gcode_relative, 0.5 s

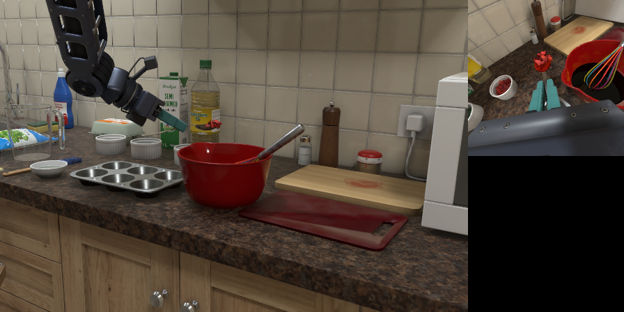R 646 479 140, 83 19 -53, 22 -98 0, 6. Camera 518 -539 311, 24 94 -23, 97 -24 2

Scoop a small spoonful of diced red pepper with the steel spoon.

G91 G1 X3.7 Y-64.6 Z7.9 A-0.5 B2.4 C-10.9 S0.0
